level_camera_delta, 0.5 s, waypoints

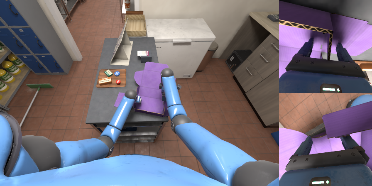R 200 757 487, 14 99 -3, -28 1 -96, 94. L -36 818 465, 8 93 35, -98 0 21, 76. Base. Camera 837, 0 83 55, 100 0 0

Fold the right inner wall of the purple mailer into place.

R494494474500500501500 L499511497502500499499 B500500500
